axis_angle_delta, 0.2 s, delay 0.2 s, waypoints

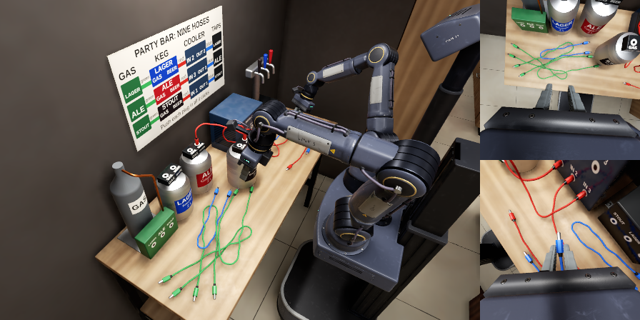R 468 -373 919, 22 37 -90, 85 -52 0, 14. L 388 279 1148, 26 1 -97, 3 -100 0, 31. Base. Camera 106 814 1759, 36 -64 -68, -86 -50 1

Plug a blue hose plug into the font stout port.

right position: 2.3 -0.6 0.3; rotation: 0.03 -0.04 -1.00 9.5; gripper: 0.0
left position: 0.0 0.0 0.0
